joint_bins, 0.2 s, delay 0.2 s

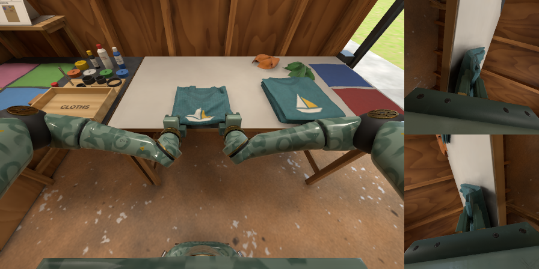R joints 86 29 -111 111 24 -98 50, 590 -105 875, 94 0 -34, -34 0 -94, 9. L joints 88 28 -115 111 25 -98 53, 583 100 870, 94 -2 -35, 35 2 94, 9. Torso joints 265. Base. Head 0 52. Camera 172 0 1293, 62 0 -78, 0 -100 0

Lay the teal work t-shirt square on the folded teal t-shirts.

133 129 129 130 133 129 126 14 132 129 130 130 133 129 125 10 127 128 128 128 128 128
